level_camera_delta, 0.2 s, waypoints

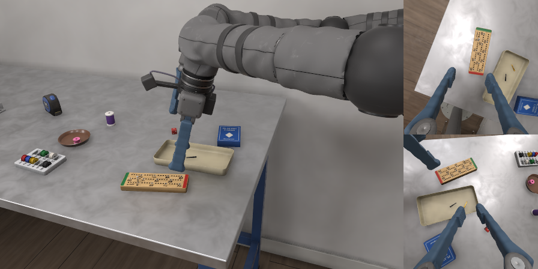R -66 407 829, -38 85 -36, -88 -21 42, 26. L -58 411 634, -24 97 3, 9 -1 100, 72. Camera 523, -1 50 87, 100 3 0

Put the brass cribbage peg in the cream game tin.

done
